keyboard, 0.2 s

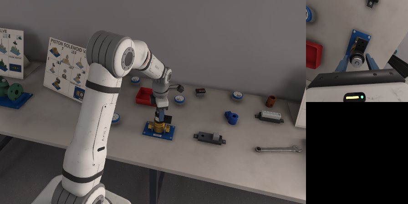R 35 728 730, 0 100 0, 18 0 -98, 54. Base. Camera 849, 0 67 75, 100 -1 0

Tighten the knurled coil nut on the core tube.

> r6
